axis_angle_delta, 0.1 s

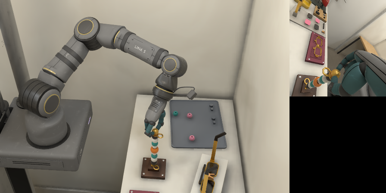R 427 -64 998, 0 -1 -100, -58 -81 0, 8, tips 14 24 90, 16 52 91, 5 37 53. Base. Camera 455 -868 1824, -6 76 -65, 100 7 0

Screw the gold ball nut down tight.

position: -0.1 0.1 -0.1; rotation: 0.05 0.07 -1.00 5.3; gripper: 0.0; thumb: 0.1 0.8 -0.4; index: 0.1 -0.8 -0.4; middle: 0.0 0.0 0.0
base: 0.0 0.0 0.0
